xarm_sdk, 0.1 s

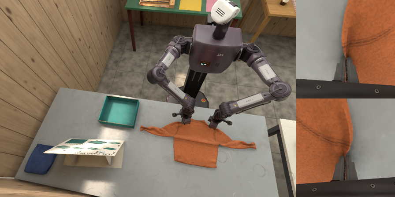R 446 -100 14, 8 2 -100, -92 -38 -8, 2. L 445 111 14, 8 -2 -100, 93 -36 8, 2. Base. Camera 924 -258 1231, -46 -11 -88, -18 98 -3
right.set_servo_cartesian([446.3, -100.0, 13.9, -175.6, -0.6, -67.6])
right.set_gripper_position(18)
left.set_servo_cartesian([445.4, 110.7, 14.0, 175.5, -0.7, 69.0])
left.set_gripper_position(19)
base.move(0.0, 0.0, 0.0)

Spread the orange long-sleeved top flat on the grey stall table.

right.set_servo_cartesian([443.3, -101.4, 18.0, -174.2, -1.3, -67.6])
right.set_gripper_position(14)
left.set_servo_cartesian([441.4, 111.8, 20.1, 174.1, -1.1, 69.5])
left.set_gripper_position(6)
base.move(0.0, -0.2, 0.0)
